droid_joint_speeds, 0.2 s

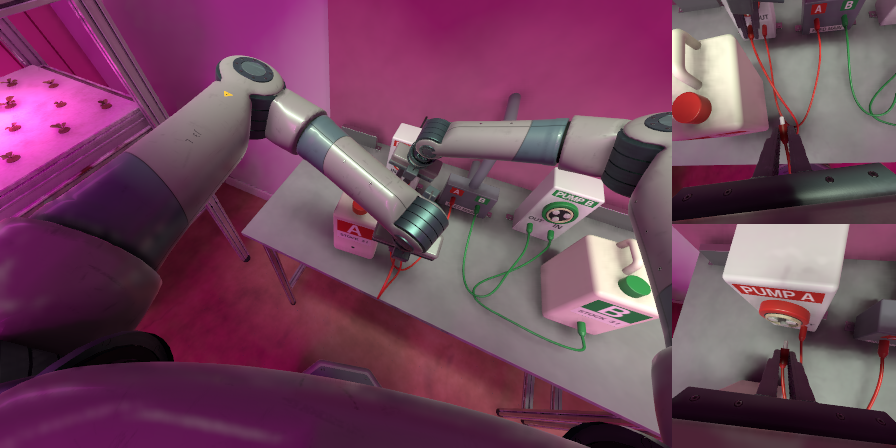R joints 86 23 -111 84 70 -51 87, 741 -90 110, 34 14 -93, -22 -95 -22, 14. L joints 87 1 -111 118 57 -82 111, 473 -87 148, 37 -4 -93, -20 -98 -4, 14. Torso joints 855. Base. Camera 128 10 728, 56 10 -82, 17 -99 0

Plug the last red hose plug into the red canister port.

[-0.26, -0.32, 0.05, -0.67, 0.18, 0.16, -0.17, 1.00, -0.16, 0.09, -0.09, -0.11, -0.19, 0.24, -0.10, 1.00, 0.002, 0.000, 0.000, 0.00]
